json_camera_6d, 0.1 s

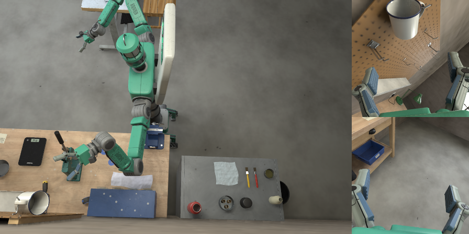R -747 -555 1860, -84 41 35, -30 -90 32, 116. L -482 223 1028, -72 52 -47, -16 -77 -62, 110. Base. Camera 1865, 4 -36 -93
{"right": {"position": [-0.747, -0.555, 1.860], "rotation": [-0.443, -0.169, -0.880, -0.300, -0.897, 0.323], "gripper": 0.116}, "left": {"position": [-0.482, 0.223, 1.028], "rotation": [0.678, 0.369, -0.636, -0.157, -0.772, -0.616], "gripper": 0.110}, "base": [0.000, 0.000, 0.000]}

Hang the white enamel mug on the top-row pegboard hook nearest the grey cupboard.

{"right": {"position": [-0.747, -0.555, 1.860], "rotation": [-0.444, -0.170, -0.880, -0.300, -0.897, 0.325], "gripper": 0.116}, "left": {"position": [-0.476, 0.206, 1.053], "rotation": [0.672, 0.372, -0.640, -0.161, -0.770, -0.617], "gripper": 0.110}, "base": [0.000, 0.000, 0.000]}
